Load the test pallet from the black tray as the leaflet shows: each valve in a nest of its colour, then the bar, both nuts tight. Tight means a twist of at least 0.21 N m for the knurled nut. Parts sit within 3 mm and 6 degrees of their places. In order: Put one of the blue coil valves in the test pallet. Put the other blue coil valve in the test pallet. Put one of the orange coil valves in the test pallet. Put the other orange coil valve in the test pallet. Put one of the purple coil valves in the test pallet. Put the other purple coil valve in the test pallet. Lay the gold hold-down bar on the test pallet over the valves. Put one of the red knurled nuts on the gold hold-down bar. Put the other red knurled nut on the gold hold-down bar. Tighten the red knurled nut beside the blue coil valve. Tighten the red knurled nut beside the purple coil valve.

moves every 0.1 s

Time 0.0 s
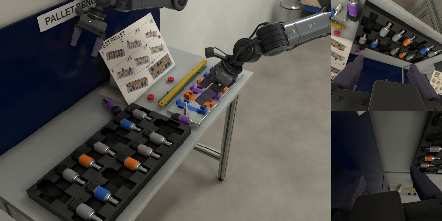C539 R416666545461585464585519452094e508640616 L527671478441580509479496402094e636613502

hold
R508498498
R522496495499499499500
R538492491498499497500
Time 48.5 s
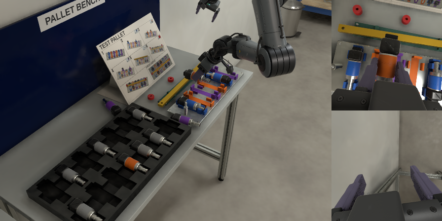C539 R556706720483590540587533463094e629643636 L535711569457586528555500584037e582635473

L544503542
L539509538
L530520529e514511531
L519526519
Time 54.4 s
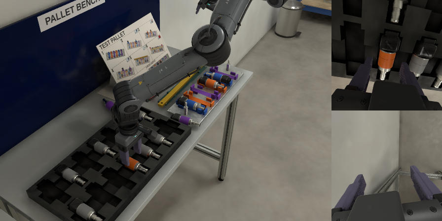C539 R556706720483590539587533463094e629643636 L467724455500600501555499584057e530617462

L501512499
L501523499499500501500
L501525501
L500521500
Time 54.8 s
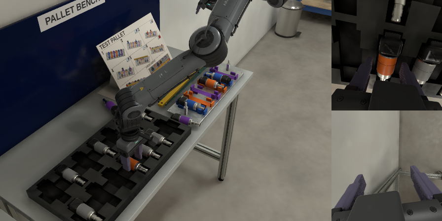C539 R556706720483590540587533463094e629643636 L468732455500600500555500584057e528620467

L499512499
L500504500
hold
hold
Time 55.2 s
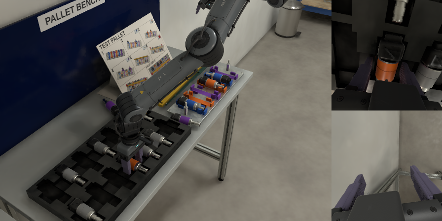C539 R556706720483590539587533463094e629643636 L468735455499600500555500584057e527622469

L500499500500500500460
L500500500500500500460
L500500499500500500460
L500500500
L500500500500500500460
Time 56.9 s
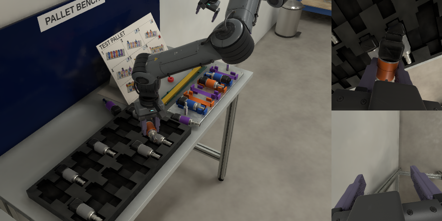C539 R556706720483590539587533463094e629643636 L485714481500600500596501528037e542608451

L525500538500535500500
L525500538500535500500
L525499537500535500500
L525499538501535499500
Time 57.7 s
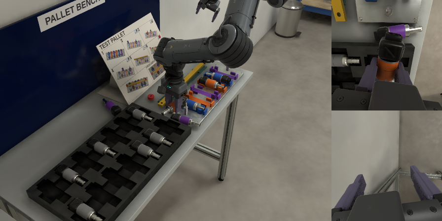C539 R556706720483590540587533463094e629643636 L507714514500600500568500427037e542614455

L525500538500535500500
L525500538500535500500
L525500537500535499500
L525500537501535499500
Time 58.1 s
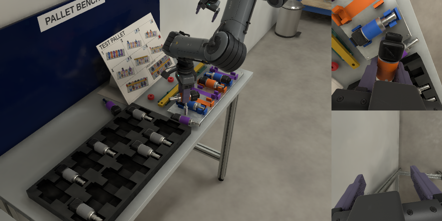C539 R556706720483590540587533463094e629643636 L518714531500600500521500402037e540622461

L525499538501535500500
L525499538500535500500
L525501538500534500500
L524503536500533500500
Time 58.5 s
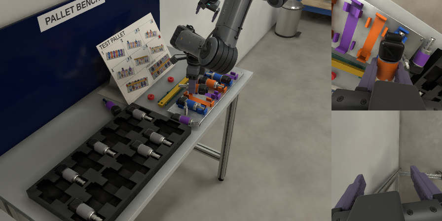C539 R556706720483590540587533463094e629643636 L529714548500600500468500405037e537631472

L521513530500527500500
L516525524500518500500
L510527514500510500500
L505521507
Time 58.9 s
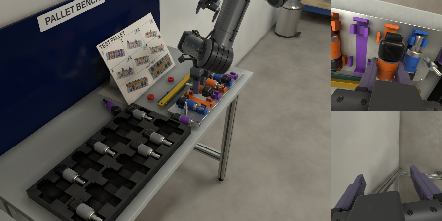C539 R556706720483590540587533463094e629643636 L535724557500600500445500416037e537637481

L501511502
L500503500
hold
hold
hold
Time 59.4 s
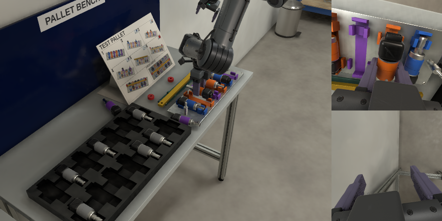C539 R556706720483590539587533463094e629643636 L535726558500600500445500416037e537637482

L501507500
L502514500
L501515500500500499500
L500513500
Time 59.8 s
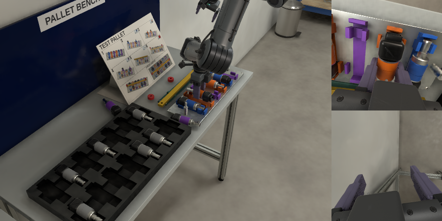C539 R556706720483590539587533463094e629643636 L535731558500600500446500416037e536637482

L500512499
L500510499
L500506500
L500501500
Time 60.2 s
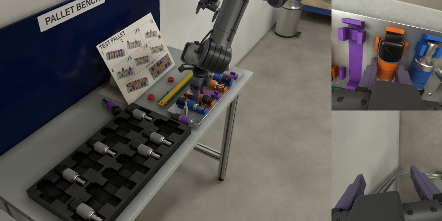C539 R556706720483590539587533463094e629643636 L535735558500600500446500416037e536637483

hold
hold
L500501500500500501510
hold
hold
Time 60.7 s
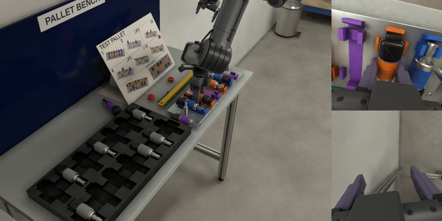C539 R556706720483590539587533463094e629643636 L535735558500600500446500416037e536637483

hold
hold
hold
L499492499500500500500
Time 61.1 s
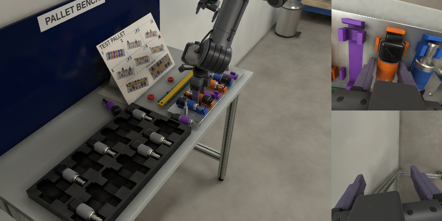C539 R556706720483590539587533463094e629643636 L535735558500600500446500416047e536637483

L500479499
L498466493501499502500
L495457482502498505500
L493463473504497507500
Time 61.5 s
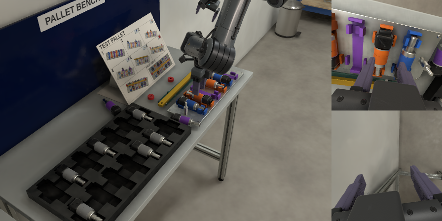C539 R556706720483590539587533463094e629643636 L534719552495600503447500415047e537633476

L493479473505497509500
L493490475505497509500
L493493477505497509500
L491495469506496510500
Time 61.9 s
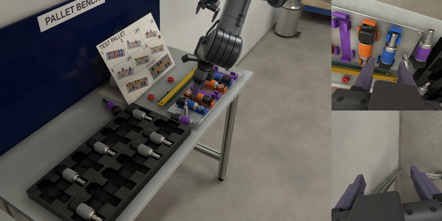C539 R556706720483590539587533463094e629643636 L531715541481598510452499412047e538618459

L488500455507494510500
L485507447507494509500
L483518454506495507500
L483525468505496504500
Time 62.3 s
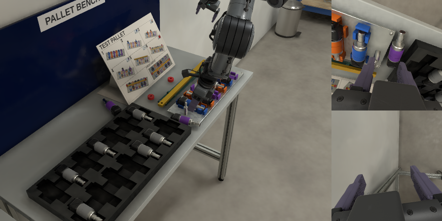C539 R556706720483590539587533463094e629643636 L525720521470594516459502409047e542604449

L487525484504498502500
L492518494502499502500
L497509498
hold
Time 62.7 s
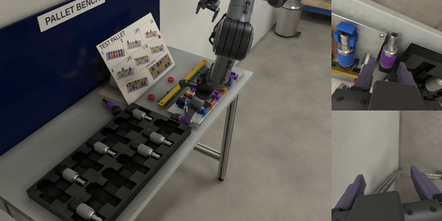C539 R556706720483590540587533463094e629643636 L522726518467593518460504408047e542606450

hold
hold
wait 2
L499502501
L498505501
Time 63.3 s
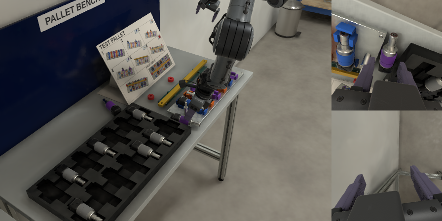C539 R556706720483590539587533463094e629643636 L522727518467593518460504408047e542607450

L497506502
L498505501
L498505501
L498505501
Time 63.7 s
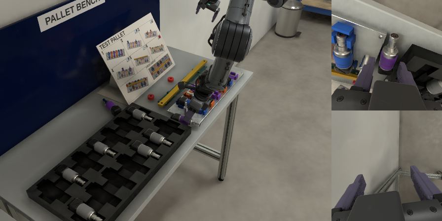C539 R556706720483590539587533463094e629643636 L521729519467593518460504408047e542608452

L498505501
L498505501
L498505501
L498505501
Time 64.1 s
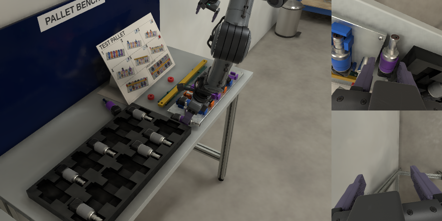C539 R556706720483590539587533463094e629643636 L520731519467593518460504408047e542610453

L498505501
L498505502
L498505501
L498505501
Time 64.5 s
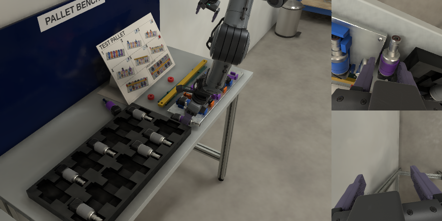C539 R556706720483590540587533463094e629643636 L519734520467593518460504408047e541612454

L498505501
L498505501
L499505501
hold
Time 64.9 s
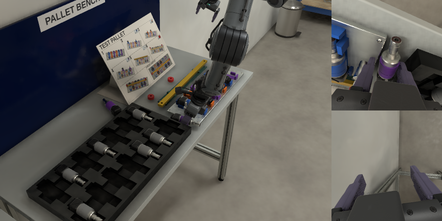C539 R556706720483590539587533463094e629643636 L518736520467593518460504408047e541614455

L500501500
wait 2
L500500500500500500460
L500500500500500500460
L500500500500500500460
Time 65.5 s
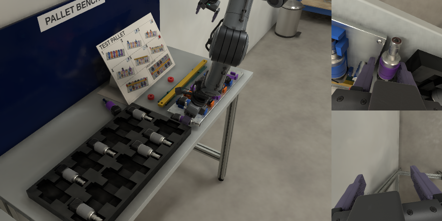C539 R556706720483590539587533463094e629643636 L518736520467593518460504408047e541614455

hold
L500500500500500500460
L500500501500500500490
L500498501500500499490
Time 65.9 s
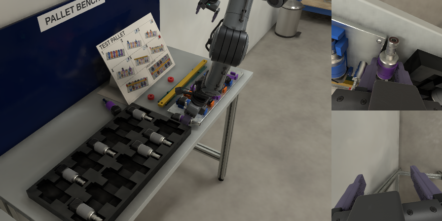C539 R556706720483590539587533463094e629643636 L518736520467593518460504408037e541614455

L500487501500500499490
L501473502
L504457507
L508449517500501501500
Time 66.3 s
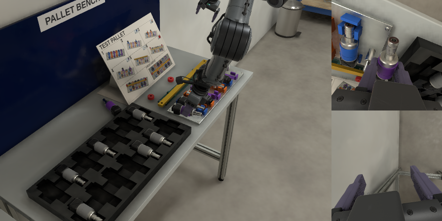C539 R556706720483590539587533463094e629643636 L520722523468593518460504408037e541607451

L517458534500503501500
L525474549501505500500
L530488558501506500500
L530496560500506500500e499546532
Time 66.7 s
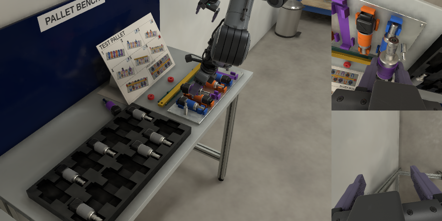C539 R556706720483590539587533463094e629643636 L531712544469593521453504412037e542613454

L531500560500506500500
L529503558500506500500
L525514548500505500500
L518525535500504500500
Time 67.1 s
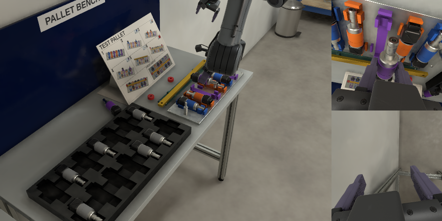C539 R556706720483590540587533463094e629643636 L542716568471593523446504416037e542633473

L510526520
L505521509
L502511503
hold
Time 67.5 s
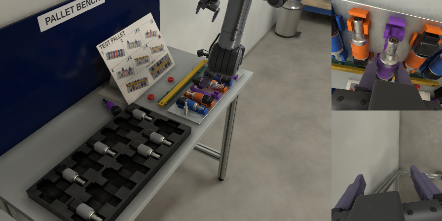C539 R556706720483590539587533463094e629643636 L544724572471593523445504416037e544638480

hold
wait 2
L500507500501500502500
L500514499502501502500
L500515500
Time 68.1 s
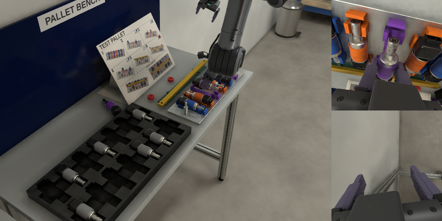C539 R556706720483590539587533463094e629643636 L544727572470592525445504417037e545639480

L500514499500500501500
L500512500
L500511500
L499506500
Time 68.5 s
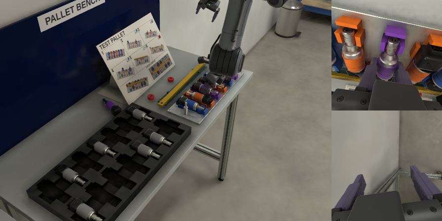C539 R556706720483590539587533463094e629643636 L544733572469592524445504417037e546640482

hold
hold
L500500500500500500511
hold
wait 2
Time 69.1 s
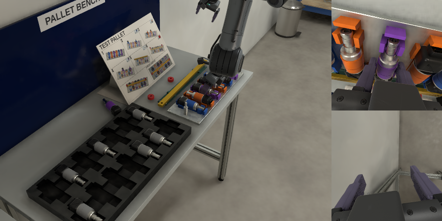C539 R556706720483590539587533463094e629643636 L544733572469592524445504417048e546640482

hold
hold
L502494498
L505483495
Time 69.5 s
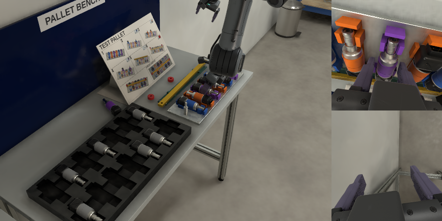C539 R556706720483590539587533463094e629643636 L545731571469592524445504417048e546640482

L502471492502496499500
L492463488504489497500
L479466486506481495509
L467477486507473493500
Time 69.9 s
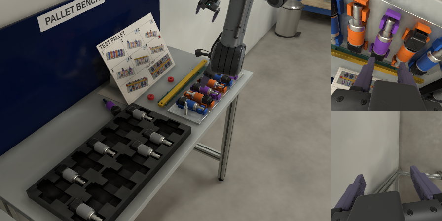C539 R556706720483590539587533463094e629643636 L539717566470592524464513407048e545634473

L459487487508469492500
L456494487508469492500
L456496486508469492500
L457497486508468493500
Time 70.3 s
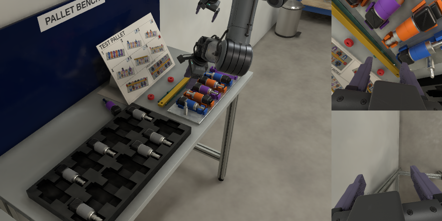C539 R556706720483590539587533463094e629643636 L520714560469593521513526404057e548628465

L457498486507468494500
L457499486507468495500
L456499486508468496500
L456499487509468498500
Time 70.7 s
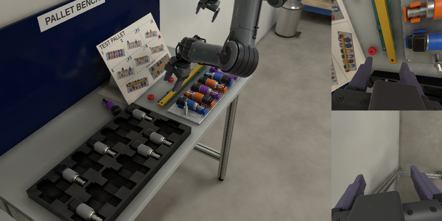C539 R556706720483590539587533463094e629643636 L500713553466593517558534426057e552630466

L456500487509468499500
L456500487510468499500
L456501487512468498500e510515516
L456502488514469497500
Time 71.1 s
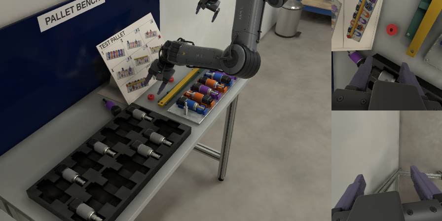C539 R556706720483590539587533463094e629643636 L481714547461591514586541469057e555635471

L457502489516471496500
L456502489518471494500
L458503489520472492500
L460504490521473490500
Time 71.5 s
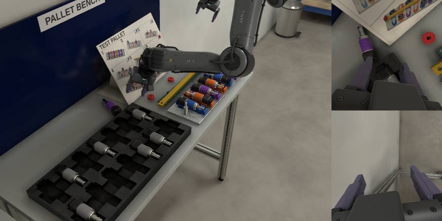C539 R556706720483590540587533463094e629643636 L462715542463590524592533520057e555642482

L460505491521474488500
L459507492521475487500
L463513497517479489500
L469521504512485492500
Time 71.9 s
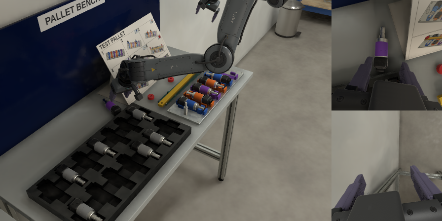C539 R556706720483590540587533463094e629643636 L445720540467587538582506557057e543645495

L476524508507490495500
L483520506503494497500
L492513503500497498500
L498506501
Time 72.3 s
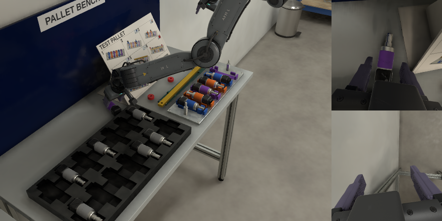C539 R556706720483590540587533463094e629643636 L439727542468586539577500563057e533644502

hold
L500500499
hold
hold
L496510504
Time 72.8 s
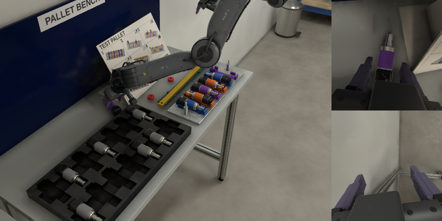C539 R556706720483590539587533463094e629643636 L439728542468587539577500563057e533644502

L492519508501499501500
L491520511
L494518509500500500500
L496511504
